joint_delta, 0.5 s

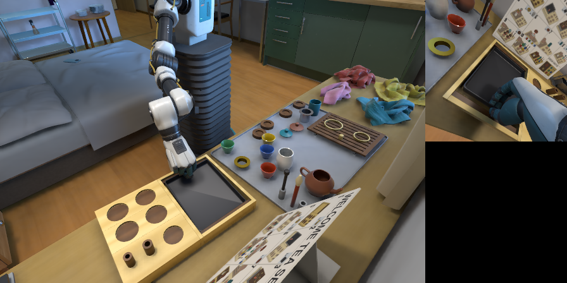R joints 45 42 47 37 -66 -14, 529 -615 44, -15 4 -99, 96 -24 -16, 0, tips 15 39 124, 23 52 124, 6 52 124, -10 43 56, -22 42 51. Torso joints 261. Base. Camera 978 -969 631, -52 57 -63, 76 65 -4

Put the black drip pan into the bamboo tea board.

R484501517502500511501t502516494i499495498m500496498r500499501l500500500 B500500500
